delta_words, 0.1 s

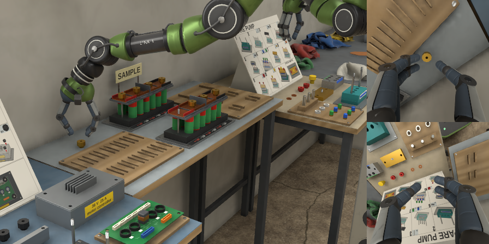R 404 404 1918, 0 100 -1, -76 -1 -65, 26, tips 0 -22 145, 12 21 146, -12 21 147. L -277 560 1352, 0 100 0, -99 0 -10, 31, tips 0 25 146, 12 -23 147, -12 -24 146. Base. Camera 1463, 1 37 93, 100 -2 0

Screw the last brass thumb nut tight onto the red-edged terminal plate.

R right 0 close 1t500500500i500500500m500500500 L down 14 ccw 1 open 1t500499500i500500500m500500500 B500500500
